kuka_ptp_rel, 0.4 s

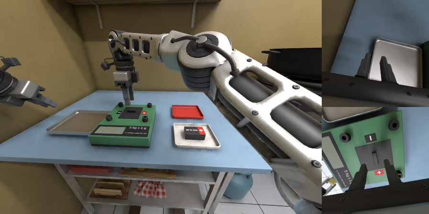R joints 118 -6 -122 32 -47 97 -36, 561 -30 112, 1 0 -100, 94 -35 1, 40. L joints 118 50 -108 81 -79 57 -170, 619 273 111, 60 -22 -77, -35 -94 0, 23. Torso joints 239. Base. Camera 127 -28 291, 85 -27 -46, -31 -95 0

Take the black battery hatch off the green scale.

R: PTP_REL {A1 -0.07, A2 -0.02, A3 -0.01, A4 -0.12, A5 -0.01, A6 0.03, A7 -0.07}
L: PTP_REL {A1 1.05, A2 8.49, A3 -1.14, A4 10.62, A5 -4.08, A6 -0.64, A7 3.22}
L: GRIP(30.4)
